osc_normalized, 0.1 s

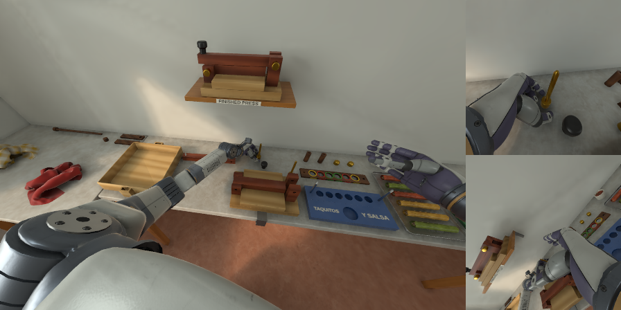R 521 -162 368, 26 96 -9, 92 -27 -27, 96, tips 15 -12 123, 21 106 124, 4 106 125, -13 107 122, -28 104 102. L 720 168 14, 21 -68 -71, -95 -30 0, 26, tips 15 -19 124, 15 -76 125, 6 -44 74, -10 -40 66, -22 -39 60. Base. Head 26 46. Camera 123 35 635, 63 30 -71, 43 -90 0

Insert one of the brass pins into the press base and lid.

[0.000, 0.000, 0.000, 0.000, 0.000, 0.000, -1.00, 0.000, 0.000, 0.000, 0.000, 0.000, 0.000, 0.000, 0.000, 0.000, 0.000, 0.000, 0.000, 0.000, 0.000, 0.000, 0.000, 0.000, 0.000, 0.000, 0.000, 0.000, 0.50, 0.001, -0.019, 0.000, 0.000, 0.016, 0.000, 0.000, 0.000, 0.000, 0.000, 0.000, 0.000, 0.000, 0.000, 0.000, 0.000, 0.000, 0.000, 0.000, 0.000]
